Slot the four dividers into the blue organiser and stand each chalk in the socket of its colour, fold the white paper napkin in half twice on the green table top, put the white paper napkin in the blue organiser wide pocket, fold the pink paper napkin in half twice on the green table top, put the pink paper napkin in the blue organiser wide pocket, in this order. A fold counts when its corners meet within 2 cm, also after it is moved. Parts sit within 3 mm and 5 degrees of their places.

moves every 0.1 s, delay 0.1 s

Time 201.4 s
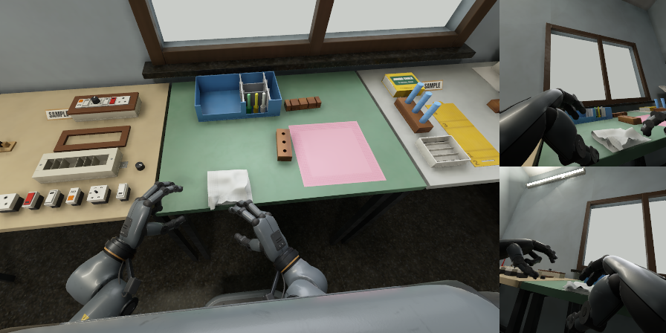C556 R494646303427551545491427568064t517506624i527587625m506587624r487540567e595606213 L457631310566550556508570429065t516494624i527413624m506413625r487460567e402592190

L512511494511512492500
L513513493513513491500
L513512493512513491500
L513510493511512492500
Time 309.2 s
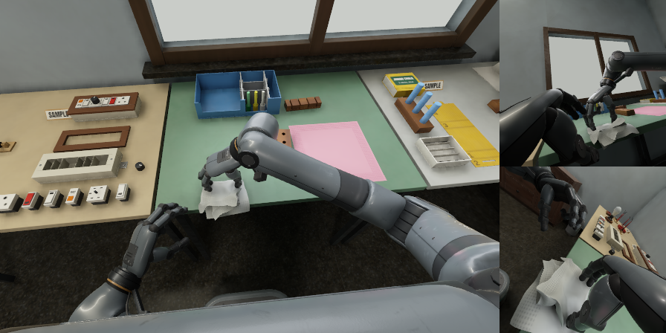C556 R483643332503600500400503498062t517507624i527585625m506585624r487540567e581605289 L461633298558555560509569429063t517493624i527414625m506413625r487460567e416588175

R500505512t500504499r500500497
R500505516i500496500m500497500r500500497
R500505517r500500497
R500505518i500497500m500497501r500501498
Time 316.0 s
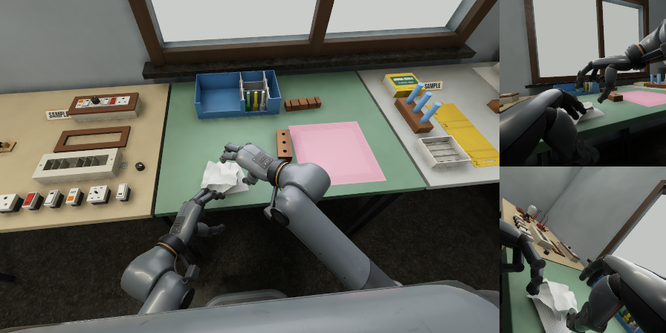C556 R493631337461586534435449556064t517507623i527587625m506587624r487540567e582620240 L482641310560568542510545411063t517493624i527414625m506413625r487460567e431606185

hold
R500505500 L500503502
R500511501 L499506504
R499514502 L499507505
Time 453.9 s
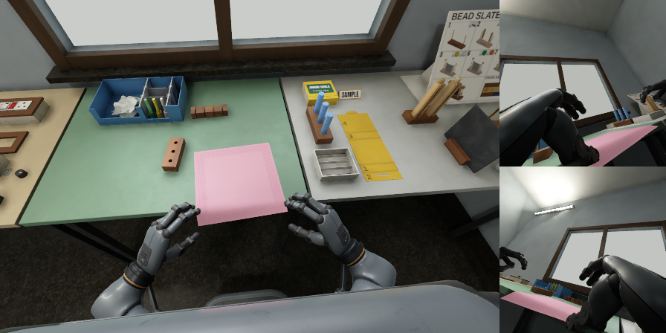C556 R529635308424544548480414548065t517506624i527587625m506587624r487541566e618586223 L468633300563544564493585449064t517493624i527413624m506413625r487460567e407594188

R479484541491489476500 L509485540486507520500
R477489541493495475500 L510489540487503521500
R477495540494502475500 L511494540487498522500
R478499538493509476500e449570499 L511499538487493522500
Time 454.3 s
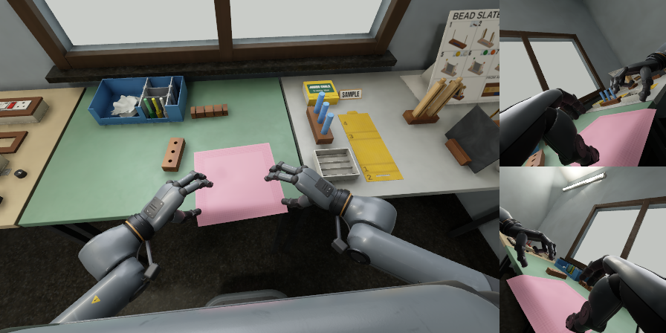C556 R520631324441574531447435554065t517506624i527587625m506587624r487541566e622584234 L472629316550573546465566433064t517493624i527413624m506413625r487460567e397595200

R479503536493516478500e436570505 L511502536488490520500
R482507533493519481500e434558511 L510507531489489516500
R485513526494517486500e440542511 L508513525491489513500
R489516516496512491500e457525507 L505516516494492509500
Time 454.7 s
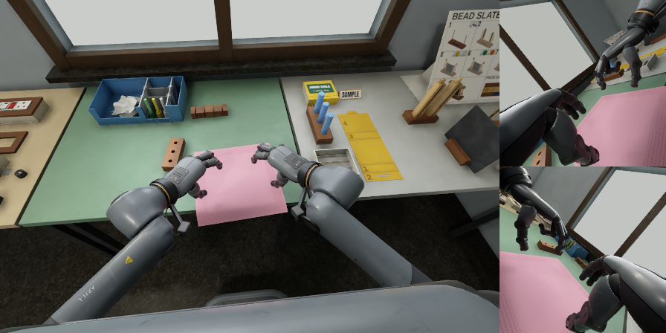C556 R513633338472591531444458572065t517506624i527587625m506587624r487541566e598611237 L475631330523590537461543419064t517493624i527413624m506413625r487460567e405609217

R493516507498506495500 L503515508497496504500
R498513502 L501513502499499502500
R499511500 L500510500
R499508500 L500507499500500500500
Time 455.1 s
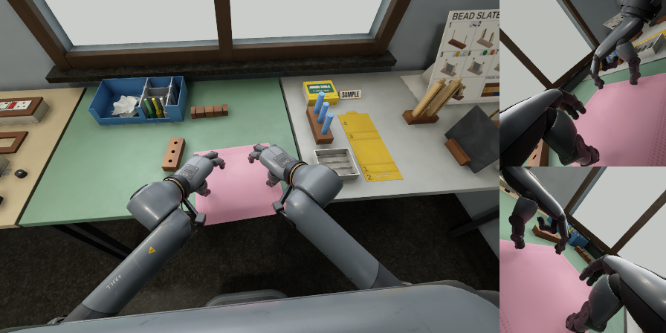C556 R511639341481593530447464577065t517506624i527587625m506587624r487541566e587618239 L476637333515593534463537415064t517493624i527413624m506413625r487460567e411615223

R499505500 L500505500
R500504500 L500503500
hold
R502504500500501500500 L501503502500501500500
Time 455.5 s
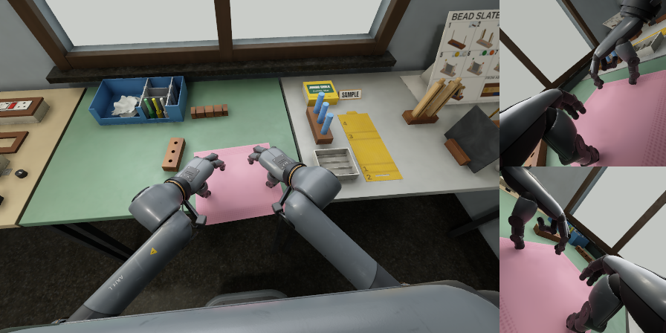C556 R511641341481593531447464577064t517507623i527587625m506587624r487541566e587618239 L476639333515593534463537415064t517493624i527413624m506413625r487460567e412615222

R504504500500504500500 L503502505500503500500
R506504499500505500500 L505502507500505500500
R507503499500505500500 L506503508500506500500
R506502500500504500500t498496500 L505502506500505500500
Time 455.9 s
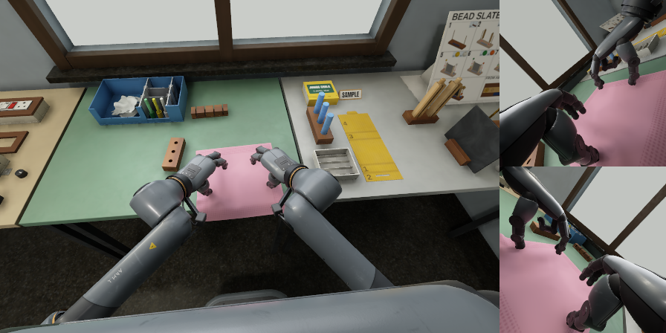C556 R513641341482593531451464580061t518510624i527587625m506587624r487541566e585618236 L478639335516593533459537417064t517493624i527413624m506413625r487460567e410614225

R503501500t498495500 L502501503t500501499
R502495500 L500495501
R502486499501500501500t498495500 L499485500501500499500e493496502
R505479491504499505500t500498500 L497479491504500495500
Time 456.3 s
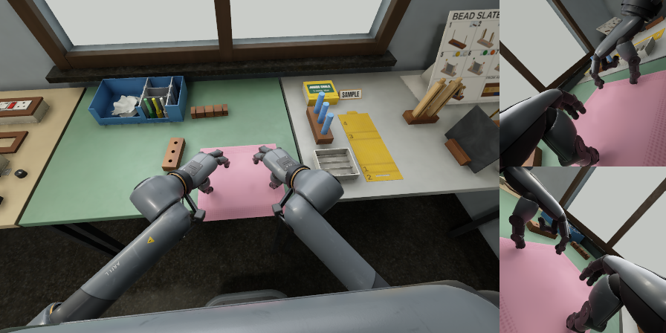C556 R514639340483593532454464581065t516506624i527587625m506587624r487541566e584618234 L478637335518593532456537418065t517494623i527413624m506413625r487460567e408613228

R511479477508496512500t500501500 L492479476509501488500t500499501
R517484465511494518500t501502500 L488484463513503483500
R520490459513492521500 L486490456515503481500
R520497459513492522500 L486498456515503479500
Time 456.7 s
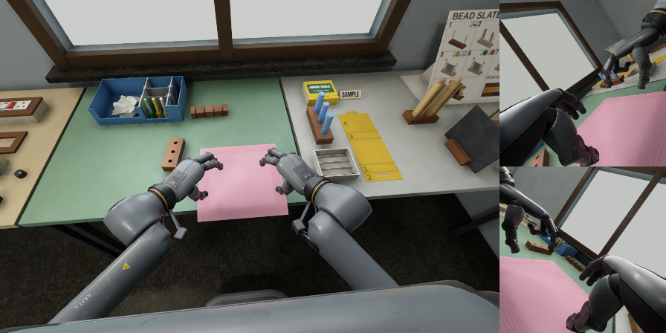C556 R519631330463584541458446573065t516506624i527587625m506587624r487541566e592612221 L475629325535583544463555426064t517494624i527413624m506413625r487460567e404608214

R520504460513493523500 L486505457515503479500
R520511460512494524500 L486511457515501478500
R520515459512495524500 L486515456514499478500
R518520464514497521500 L489520461516498480500
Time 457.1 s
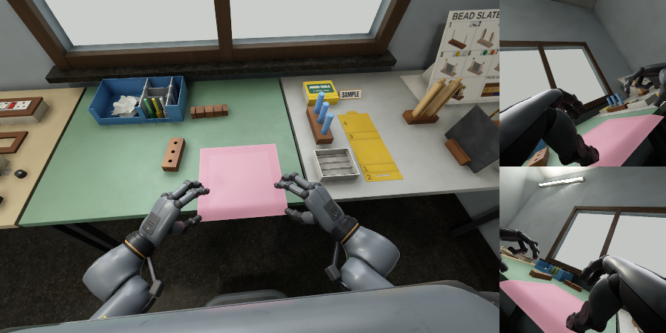C556 R526632313435558549473422557064t517506624i527587625m506587624r487541566e606593208 L471630307558556559483579441064t517493624i527413624m506413625r487460567e405596191

R512527472517500517500 L493527470518497484500
R504532482518502513500 L499532482519496490500
R498533492518503508500 L503533493519495496500
R494530498516504503500 L506529499516495500500
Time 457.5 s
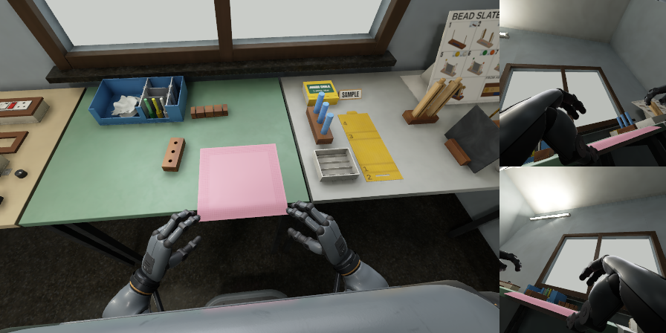C556 R530642303425528560493407535064t517506624i527587625m506587624r487541566e605596209 L469640297563527573502593464064t517493624i527413624m506413625r487460567e412599188

R494524500512504501500 L506523501512496501500
R496515500508503501500 L504515500508498501500
R498507500 L502507500504499500500
hold
